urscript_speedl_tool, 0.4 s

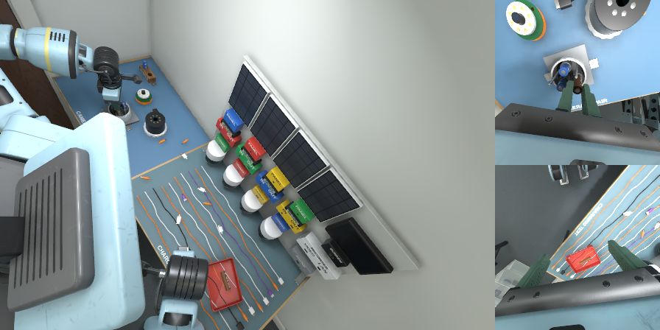R 45 690 14, 0 100 0, -2 0 100, 110. L -253 838 626, 1 100 2, 14 1 -99, 17. Base. Camera 940, 28 84 45, 95 -32 0

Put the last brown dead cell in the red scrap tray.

speedl(in_tool([0.000, 0.000, 0.000, 0.00, 0.00, 0.00]), a=5) # right
rq_move(0) # right
speedl(in_tool([0.021, 0.021, -0.172, -0.02, 0.07, 0.17]), a=5) # left
rq_move(240) # left
set_base([0.000, 0.000, 0.000])
